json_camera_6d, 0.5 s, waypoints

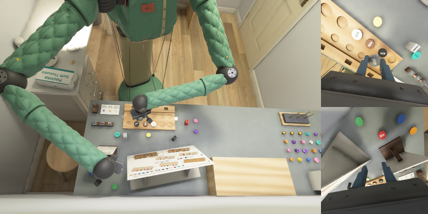R -230 285 931, -2 20 98, -94 -33 5, 42. L -123 66 1123, -10 42 90, -91 34 -26, 33. Base. Camera 1143, 10 -42 -90
{"right": {"position": [-0.230, 0.285, 0.931], "rotation": [-0.329, 0.924, -0.195, -0.944, -0.327, 0.045], "gripper": 0.042}, "left": {"position": [-0.123, 0.066, 1.123], "rotation": [0.411, 0.845, -0.342, -0.906, 0.336, -0.257], "gripper": 0.033}, "base": [0.000, 0.000, 0.000]}

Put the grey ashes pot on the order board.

{"right": {"position": [-0.296, 0.338, 0.986], "rotation": [-0.539, 0.837, -0.088, -0.838, -0.524, 0.149], "gripper": 0.042}, "left": {"position": [-0.203, 0.093, 1.139], "rotation": [0.410, 0.844, -0.345, -0.906, 0.334, -0.260], "gripper": 0.026}, "base": [0.000, 0.000, 0.001]}
